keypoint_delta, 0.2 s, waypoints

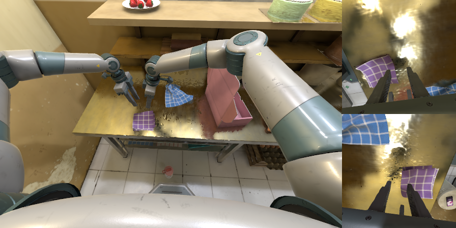R -132 577 492, -24 97 2, -8 0 -100, 44. L -212 577 506, 24 97 -2, 8 0 100, 44. Base. Head 3 54. Camera 672, 0 82 58, 100 0 0

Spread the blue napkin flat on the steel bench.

R526493490508502494510502503 L518499504494501498499500507 B500500500
